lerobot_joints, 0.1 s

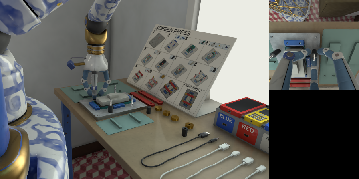R joints -91 -55 -119 117 -65 52 25, 363 -272 35, 0 1 -100, 97 -26 0, 23, tips 0 -19 146, 17 10 147, -17 10 147. Torso joints 526. Base. Camera -441 -117 359, 88 -33 -35, -33 -94 6
{"j1.pos": -90.5, "j2.pos": -55.3, "j3.pos": -118.6, "j4.pos": 116.9, "j5.pos": -64.9, "j6.pos": 52.4, "j7.pos": 24.7, "grip.pos": 16, "thumb_x.pos": 0.0, "thumb_y.pos": -19.3, "thumb_z.pos": 146.2, "index_x.pos": 16.9, "index_y.pos": 9.7, "index_z.pos": 146.6, "middle_x.pos": -17.0, "middle_y.pos": 9.7, "middle_z.pos": 146.7, "t1.pos": 525.7, "forward.pos": 0.0, "left.pos": 0.0, "turn_left.pos": 0.0}

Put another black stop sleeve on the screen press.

{"j1.pos": -90.0, "j2.pos": -54.7, "j3.pos": -117.8, "j4.pos": 116.9, "j5.pos": -64.1, "j6.pos": 52.9, "j7.pos": 24.2, "grip.pos": 16, "thumb_x.pos": 0.0, "thumb_y.pos": -19.5, "thumb_z.pos": 146.2, "index_x.pos": 16.7, "index_y.pos": 9.8, "index_z.pos": 146.6, "middle_x.pos": -17.4, "middle_y.pos": 9.8, "middle_z.pos": 146.7, "t1.pos": 525.8, "forward.pos": 0.0, "left.pos": 0.0, "turn_left.pos": 0.0}
